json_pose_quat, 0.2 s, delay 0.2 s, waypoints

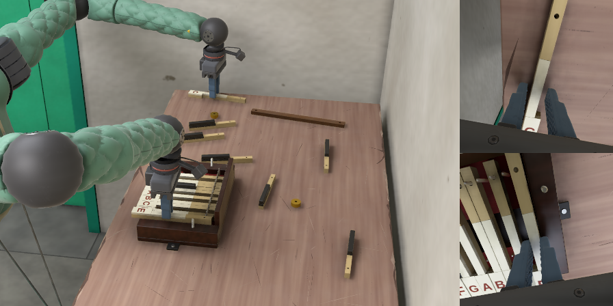R 582 -41 68, -1 0 -100, 0 -100 0, 11. L 582 671 24, 0 0 -100, -16 -99 0, 25. Base. Camera 892 -1284 1024, -11 84 -53, 99 13 1
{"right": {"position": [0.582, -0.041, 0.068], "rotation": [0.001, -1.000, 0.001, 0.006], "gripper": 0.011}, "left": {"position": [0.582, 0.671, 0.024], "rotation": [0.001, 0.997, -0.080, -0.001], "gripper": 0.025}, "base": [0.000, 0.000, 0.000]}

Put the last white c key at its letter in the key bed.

{"right": {"position": [0.581, -0.041, 0.059], "gripper": 0.007}, "left": {"rotation": [0.000, 0.997, -0.080, -0.004], "gripper": 0.007}}
